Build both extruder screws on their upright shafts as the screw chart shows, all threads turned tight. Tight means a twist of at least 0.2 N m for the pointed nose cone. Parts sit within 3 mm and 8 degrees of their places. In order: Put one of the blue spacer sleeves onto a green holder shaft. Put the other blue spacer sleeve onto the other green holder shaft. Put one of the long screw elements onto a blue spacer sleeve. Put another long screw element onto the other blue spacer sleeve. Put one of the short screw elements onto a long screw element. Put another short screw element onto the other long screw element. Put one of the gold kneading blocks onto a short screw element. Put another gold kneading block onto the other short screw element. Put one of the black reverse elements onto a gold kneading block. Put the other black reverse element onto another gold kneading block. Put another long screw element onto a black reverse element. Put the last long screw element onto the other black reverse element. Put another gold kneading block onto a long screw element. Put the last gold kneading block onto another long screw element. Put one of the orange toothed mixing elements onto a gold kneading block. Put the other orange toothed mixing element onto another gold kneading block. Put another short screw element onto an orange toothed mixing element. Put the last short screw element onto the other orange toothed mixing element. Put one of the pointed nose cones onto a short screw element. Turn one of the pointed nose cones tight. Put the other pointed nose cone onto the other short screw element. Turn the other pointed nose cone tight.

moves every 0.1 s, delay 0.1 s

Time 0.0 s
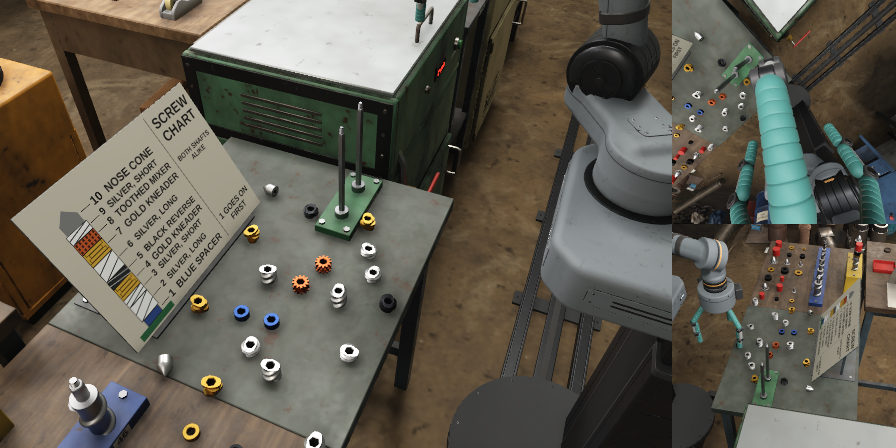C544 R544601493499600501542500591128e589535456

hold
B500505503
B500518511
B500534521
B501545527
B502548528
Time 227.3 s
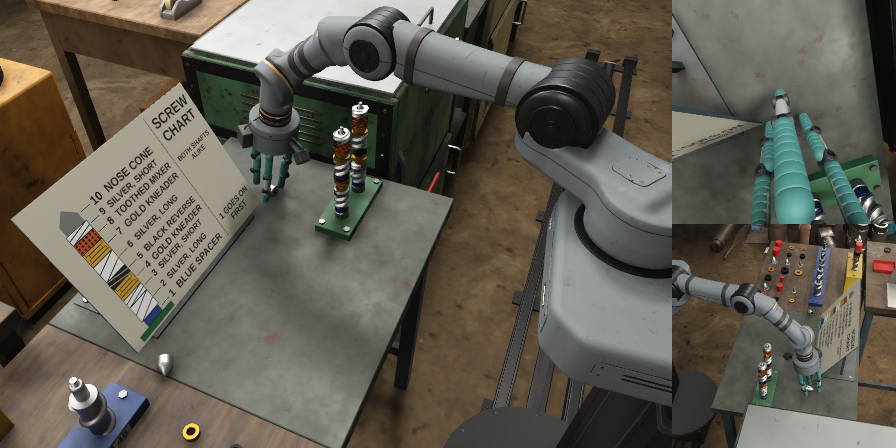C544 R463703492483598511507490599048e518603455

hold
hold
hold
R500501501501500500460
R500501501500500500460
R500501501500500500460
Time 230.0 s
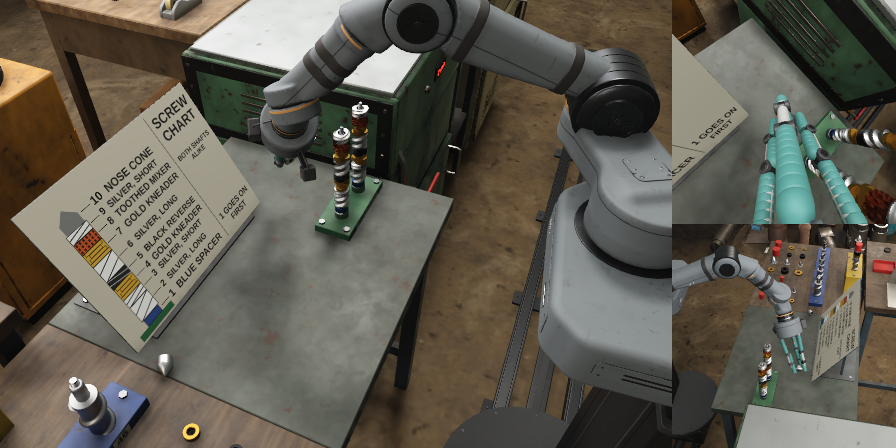C544 R476672484488575565545446571032e529578428

R510483493516512502500
R510482492516511503500
R511482492517511503500
R512482492516512502500
R511483492516512502500
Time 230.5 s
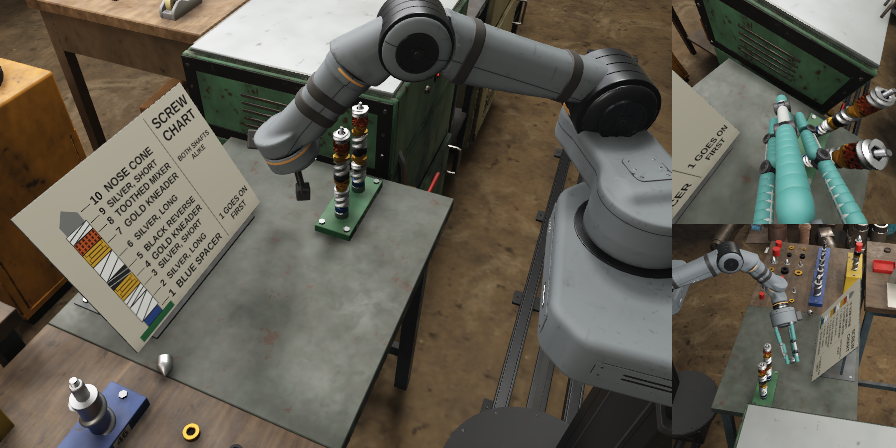C544 R482663480498555583559433546032e525582419

R511483493516512502500
R511482492516511503500
R512482491516511503500
R512482491516511502500
R511483492516511502500
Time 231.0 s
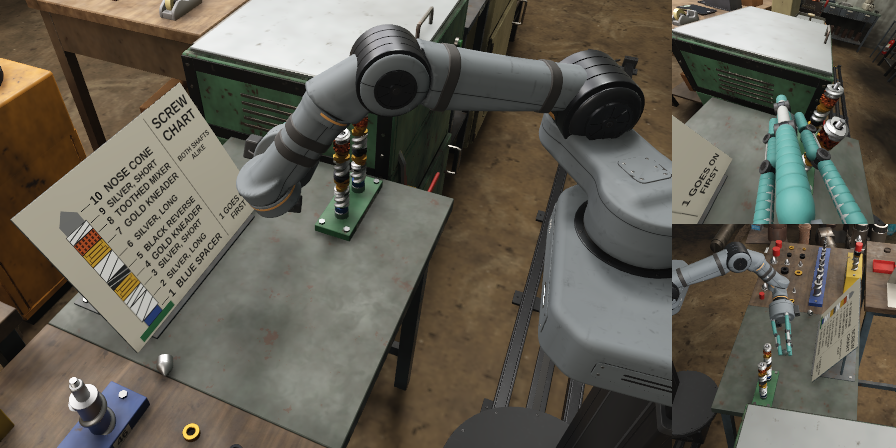C544 R489652475517528595570429509032e516590409

R511483492516511503500
R512482491516512503500
R512482490516511502500
R511482491516511502500
R512483491516511502500
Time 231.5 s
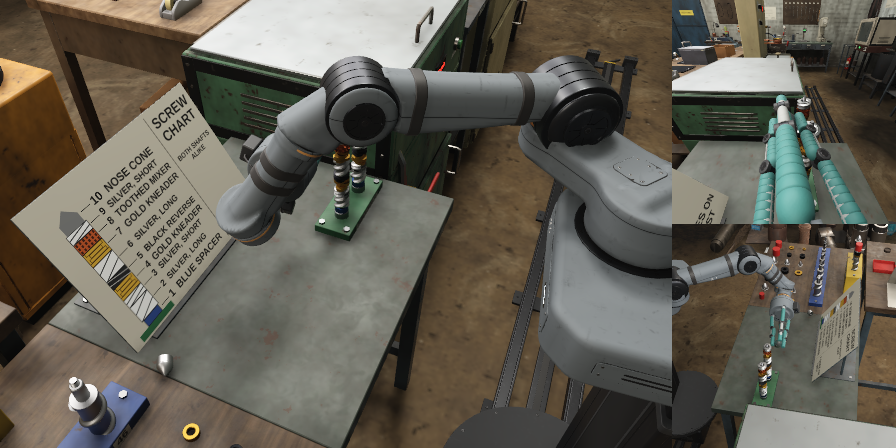C544 R494644471534505594572434477032e508597406

R512485491516511502500
R513490493515511502500
R514497496514510502500
R512507501510506501500
R508514504505503501500e494515504
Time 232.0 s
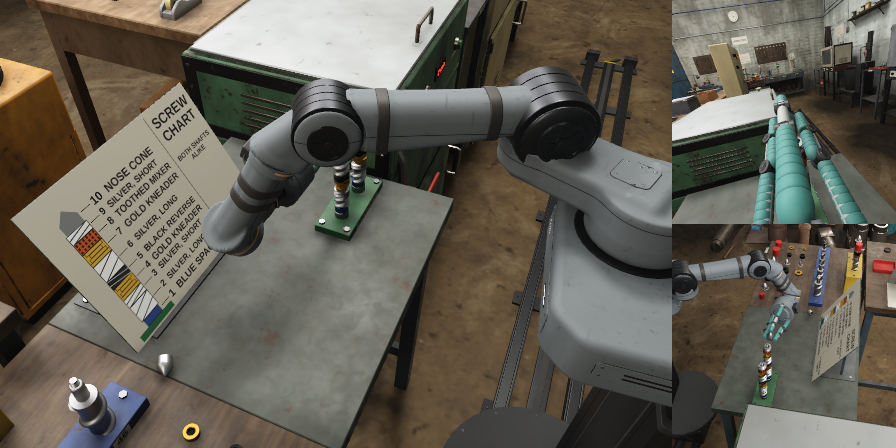C544 R502638467554481582566450445032e497607406

R505510504
hold
R500500500
hold
hold
